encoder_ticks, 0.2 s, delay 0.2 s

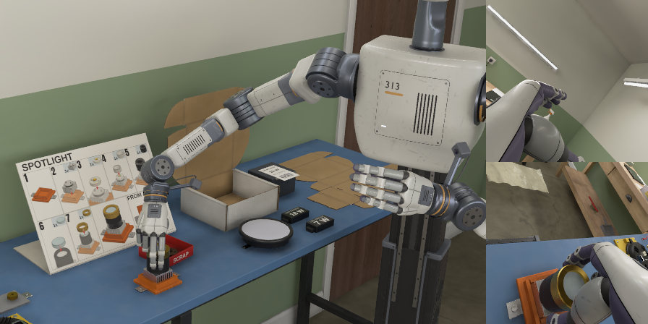R joints -37 53 23 87 95 -48 -63, 330 -548 76, -1 0 -100, 89 46 -1, 69, tips 15 5 124, 24 88 126, 6 89 126, -10 41 66, -21 39 60. L joints 30 27 -27 110 53 -13 64, 596 41 523, 22 -97 10, -89 -24 -39, 96, tips 15 12 123, 21 -106 124, 4 -106 125, -13 -107 122, -28 -104 102. Torso joints 894. Base. Camera 1896 445 1043, -84 -41 -35, -45 89 4
1623,2655,2314,3035,3131,1498,1334,69,15,5,124,24,88,126,6,89,126,-10,41,66,-21,39,60,2389,2355,1740,3302,2656,1902,2781,96,15,12,123,21,-106,124,4,-106,125,-13,-107,122,-28,-104,102,894,0,0,2048

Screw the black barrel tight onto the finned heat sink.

1914,2732,2090,2812,3213,1124,796,60,15,10,124,24,85,126,6,84,126,-10,41,66,-21,40,60,2388,2356,1740,3302,2657,1902,2781,96,15,12,123,21,-106,124,4,-106,125,-13,-107,122,-28,-104,102,894,0,0,2048
